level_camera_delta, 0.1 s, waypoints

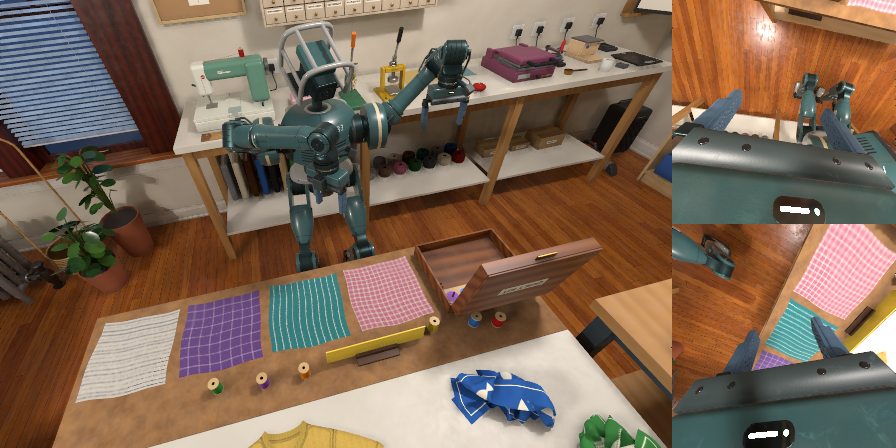R -51 582 690, 1 100 0, 81 0 -59, 72. L 314 490 962, 0 100 0, -98 0 -17, 110. Base. Camera 864, -4 69 72, 100 6 0

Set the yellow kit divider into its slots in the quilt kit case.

R492518483500517500495 L500500500
